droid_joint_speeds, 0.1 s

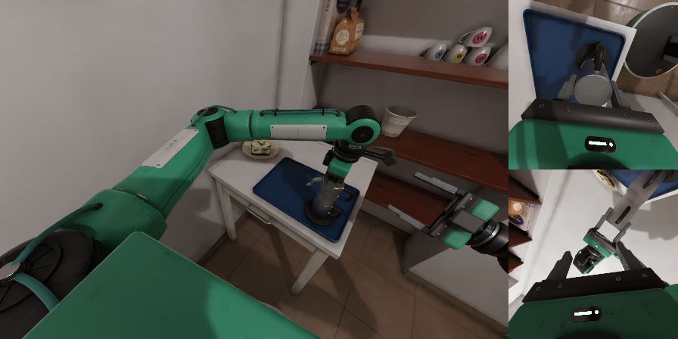R joints 22 65 -26 125 -45 25 73, 521 -187 232, 41 91 0, -65 30 -70, 86. L joints 87 14 -81 95 88 -99 160, 544 -32 158, 0 0 -100, -98 19 0, 61. Torso joints 517. Base. Camera 129 34 560, 65 31 -69, 43 -90 0

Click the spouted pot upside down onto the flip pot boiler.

[0.00, 0.00, 0.00, 0.00, 0.00, 0.00, 0.00, 0.22, -0.08, 0.00, -0.04, 0.01, -0.08, 0.06, 0.01, 0.53, 0.000, 0.000, 0.000, 0.00]
